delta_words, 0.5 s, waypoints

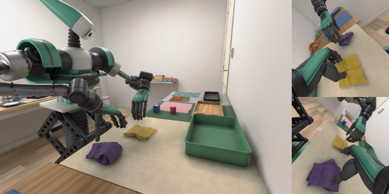R -156 261 544, 4 100 6, 53 -7 85, 96, tips 15 -12 123, 21 101 126, 4 106 126, -13 107 122, -28 103 103. L -50 261 712, -1 100 -4, 29 5 96, 41, tips 15 -19 125, 21 -75 125, 4 -75 126, -13 -76 121, -28 -78 109. Base. Camera 352, -1 22 97, 100 4 0

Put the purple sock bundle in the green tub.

R left 20 down 42 near 26 tipnear 2 tipleft 2t500500501i500504499m500500500r500500500l500501500 L left 21 down 42 near 49 cw 11 open 1t500500500i500499501m500500500r500500500l500500500 B500500500
